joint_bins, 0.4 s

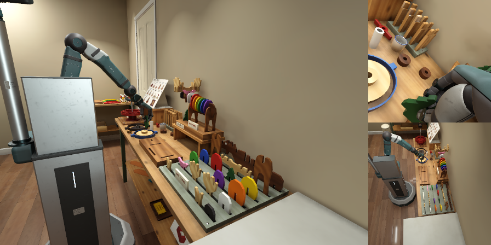R joints 82 7 132 5 0, 139 -446 942, 0 1 -100, 14 -99 -1, 5, tips 16 37 124, 24 57 125, 6 56 125. Torso joints 574. Base. Camera -1024 -70 1254, 83 -49 -26, -50 -87 3

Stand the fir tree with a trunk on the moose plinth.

149 141 132 110 122 0 128 128 128 128 128 128 128 128 128 128 128 128 128
